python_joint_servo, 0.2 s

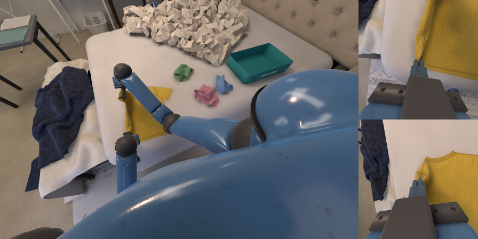R joints -22 40 81 -1 -86 30, 707 42 140, 53 21 -82, -5 -96 -28, 2. L joints -31 -10 138 -21 -102 13, 405 113 58, 51 10 -85, -10 -98 -18, 3. Torso joints 468. Base. Camera 88 -29 691, 42 -22 -88, -45 -89 0
right.servo_j([-0.393, 0.692, 1.420, -0.009, -1.509, 0.524])
right.gripper.move(0.002)
left.servo_j([-0.537, -0.180, 2.406, -0.366, -1.785, 0.226])
left.gripper.move(0.003)
torso.move(0.468)
base.move(0.000, 0.000, 0.000)

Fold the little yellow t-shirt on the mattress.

right.servo_j([-0.348, 0.656, 1.454, 0.052, -1.505, 0.519])
right.gripper.move(0.000)
left.servo_j([-0.590, -0.172, 2.381, -0.424, -1.792, 0.255])
left.gripper.move(0.004)
